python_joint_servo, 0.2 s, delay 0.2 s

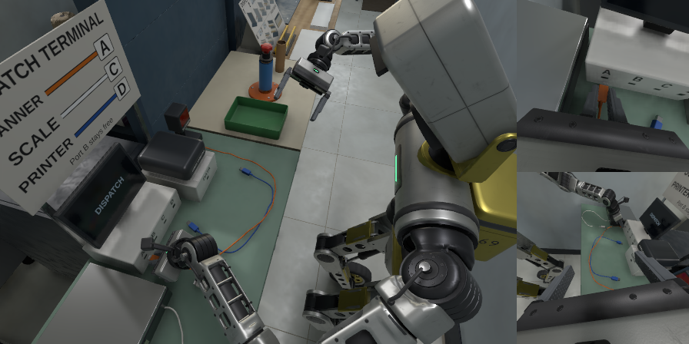R joints 55 92 -47 123 -37 55 -86, 362 -211 266, 22 84 -49, 91 0 42, 110. L joints 47 40 -51 92 29 -64 -135, 612 238 53, 70 1 -71, 1 -100 0, 17. Torso joints 373. Base. Camera 279 437 778, 18 -60 -78, -96 -29 0
right.servo_j([0.957, 1.607, -0.817, 2.147, -0.647, 0.953, -1.493])
right.gripper.move(0.110)
left.servo_j([0.821, 0.706, -0.897, 1.611, 0.506, -1.109, -2.364])
left.gripper.move(0.017)
torso.move(0.373)
base.move(0.000, 0.000, 0.000)

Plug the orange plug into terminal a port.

right.servo_j([0.957, 1.605, -0.817, 2.146, -0.649, 0.953, -1.492])
left.servo_j([0.841, 0.683, -0.902, 1.555, 0.515, -1.089, -2.387])
left.gripper.move(0.000)
